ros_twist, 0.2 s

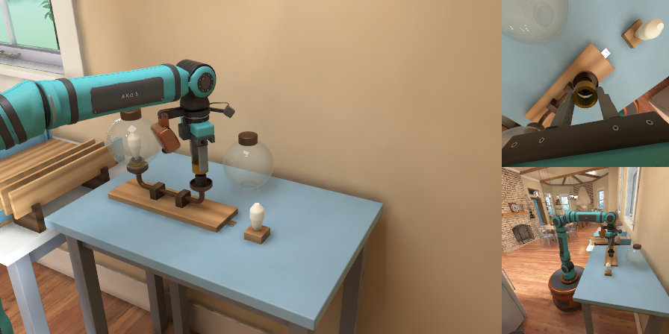R 588 254 161, 0 0 -100, 17 -99 0, 41. Base. Camera 362 -842 698, 28 85 -44, 95 -32 -1

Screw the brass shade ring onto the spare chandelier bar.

twist: {linear: {x: -0.002, y: -0.003, z: -0.012}, angular: {x: 0.00, y: 0.00, z: 0.00}}
gripper: {position: 0.030}
cmd_vel: {linear: {x: 0.000, y: 0.000}, angular: {z: 0.00}}
